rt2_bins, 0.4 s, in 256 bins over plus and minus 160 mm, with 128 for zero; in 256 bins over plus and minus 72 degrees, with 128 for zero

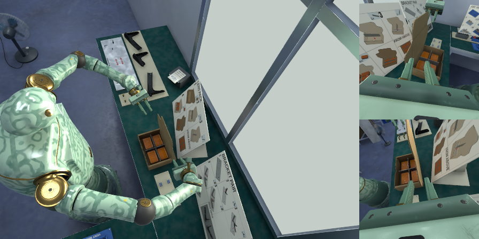R 555 -193 999, 1 79 -61, 100 -1 0, 28. L 504 152 999, 28 -88 -38, -96 -25 -13, 28. Base. Camera 309 -537 2177, 26 42 -87, 92 -38 9

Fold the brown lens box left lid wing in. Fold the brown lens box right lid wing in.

0 128 128 128 128 128 128 190 165 124 128 148 145 109 191 128 128 128
